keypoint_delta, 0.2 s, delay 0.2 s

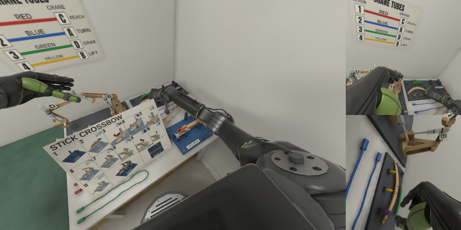R -112 539 628, 2 70 72, -100 0 3, 10, tips 15 29 124, 16 65 126, 7 44 75, -10 40 66, -21 39 60. L -309 216 292, 61 62 49, 63 -1 -78, 96, tips 15 12 123, 21 -106 124, 4 -106 125, -13 -107 122, -28 -104 102. Base. Head -24 49. Camera 624, 0 75 66, 100 0 0

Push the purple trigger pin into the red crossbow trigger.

R500505501506499500493499500t500493500i500506500m500500500r500500500l501500499 L500500500 B500500500
